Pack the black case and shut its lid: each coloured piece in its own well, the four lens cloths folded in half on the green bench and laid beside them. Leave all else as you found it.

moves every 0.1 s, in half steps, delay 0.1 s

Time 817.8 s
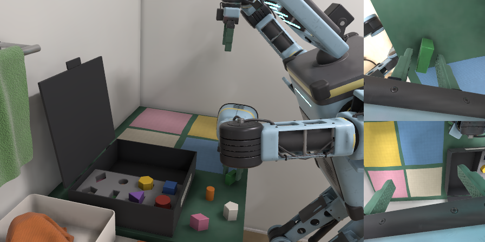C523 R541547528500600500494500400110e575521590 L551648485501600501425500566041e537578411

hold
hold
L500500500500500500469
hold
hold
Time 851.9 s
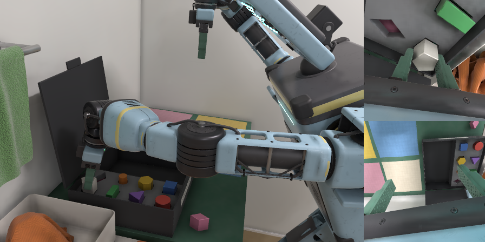C523 R517547495500600500494500400110e552521557 L441631442481598499509501400039e513575396

L500512500
L500512500500502500500
L500510500e498498504
L500510500
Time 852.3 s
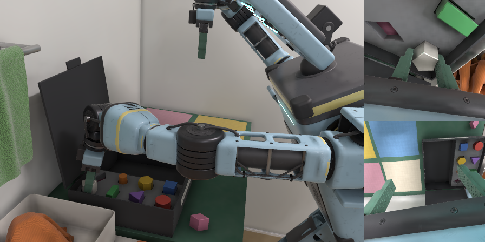C523 R517547495500600500494500400110e552521557 L441634442481598499508501400039e513576396

L500510500
L500512500
L500508500
L500506500
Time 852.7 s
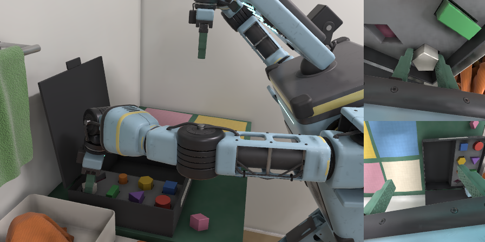C523 R517547495500600500494501400110e552521557 L441636442480598499508501400039e513576396

L500500500
hold
hold
hold
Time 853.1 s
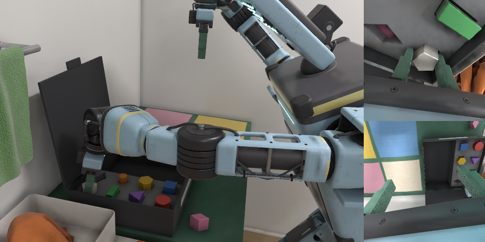C523 R517547495500600500494500400110e552521557 L441636442481598499508501400039e513576396

hold
hold
L500500500500500500510
L500500500500500500508
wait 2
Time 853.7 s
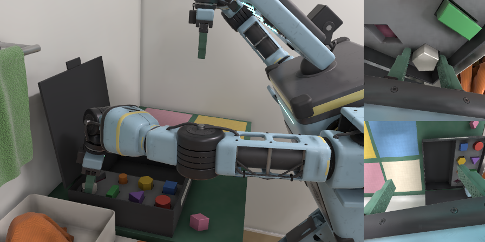C523 R517547495500600500494500400110e552521557 L441636442481598499508501400047e513576396

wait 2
L500486500
L500470500
L502452500
L506444500500498500503
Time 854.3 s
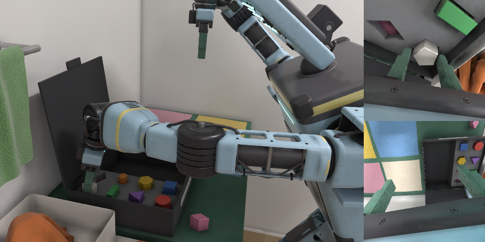C523 R517547495500600500494500400110e552521557 L441630442481598499508501400047e513573396

L524452494498496502500
L547470488498496504500
L561486485498494506500e504478419
L569496485499494508500
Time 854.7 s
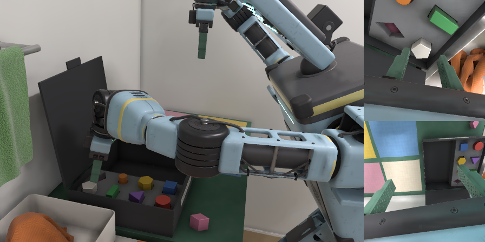C523 R517547495500600500494500400110e552521557 L450622440477597497511500401050e513568384

L569500485499494508500
L569502485498492506500
L569500485498492506500
L569500487498494506500e509490459
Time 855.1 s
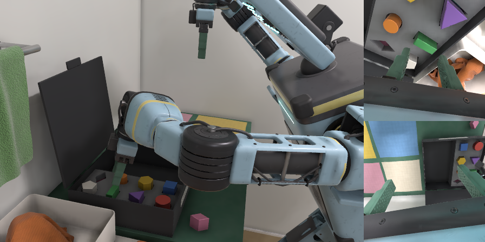C523 R517547495500600500494500400110e552521557 L465622437472596495516499401050e515566372

L569500487498494506500e509486465
L569500487498494506500e510488467
L567500485498494506500
L569502485498492506500
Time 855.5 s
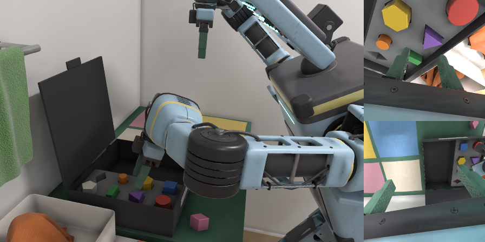C523 R517548495500600500494500400110e552521557 L480623434467594492521499402050e517564364

L567498485499492508500
L569498485498494506500
L569500487498494506500e505488488
L569500487498492506500
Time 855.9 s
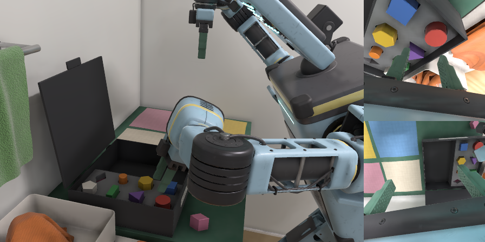C523 R517547495500600500494500400110e552521557 L495622431462592489526500403050e518563361

L567500485498492506500
L569502485498494506500
L567506485499494508500
L563516487499494508500
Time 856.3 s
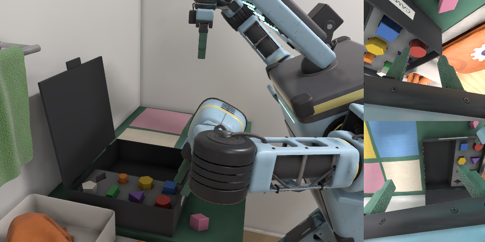C523 R517547495500600500494500400110e552521557 L509623428457589487531500405050e518563361

L549538490498494504500e492518521
L536556495
L524564498
L518566499
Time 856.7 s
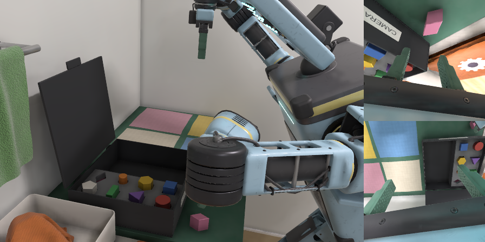C523 R517547495500600500494500400110e552521557 L518633427456588485534500406050e516569365

L512564499
L506558500500502500500e499532508
L502544500
L502532500
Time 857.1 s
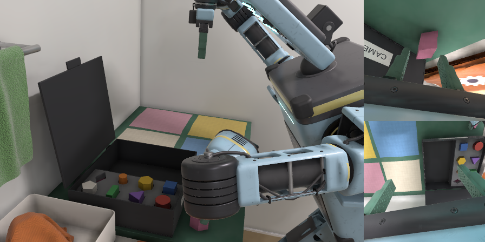C523 R517547495500600500494500400110e552521557 L519645427456588485533500406050e516577366

L502516500
L500506500
hold
hold
L500500500500500500463
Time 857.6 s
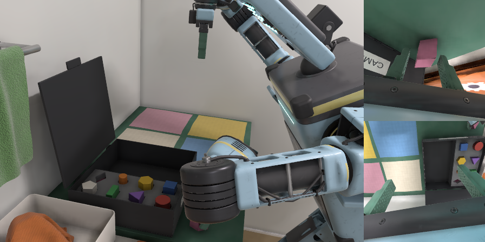C523 R517547495500600500494500400110e552521557 L519648427456588485533500406050e516579367

hold
hold
hold
hold
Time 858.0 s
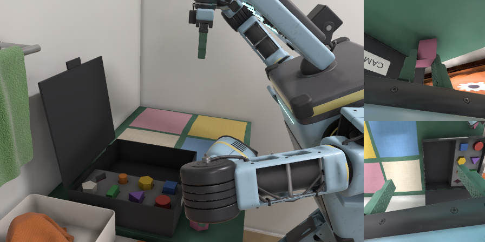C523 R517547495500600500494500400110e552521557 L519648427456588485533500406025e516579367

hold
L500486500
L500470500
L500454500
L500444500e500460496
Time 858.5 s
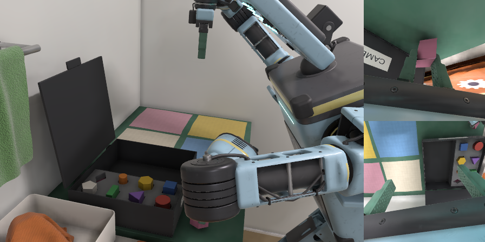C523 R517547495500600500494500400110e552521557 L519644427456588485533500405025e516575366

L498434500
L498432500
L494432500
L488436505
